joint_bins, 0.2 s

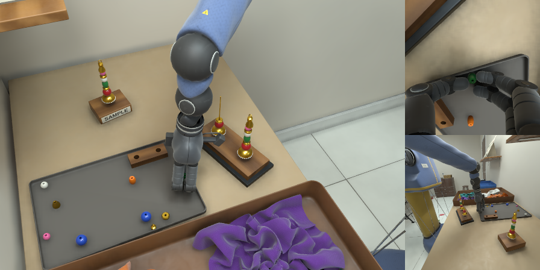R joints 95 42 -115 103 -62 -7 64, 780 -247 13, 13 5 -99, 9 99 6, 9, tips 0 -18 158, 15 16 160, -15 12 160. Torso joints 705. Base. Camera 807 324 820, -9 -66 -75, -99 13 1

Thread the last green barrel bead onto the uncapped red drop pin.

128 128 128 128 128 128 128 15 128 128 128 128 128 128 128 126 128 128 128 128 128
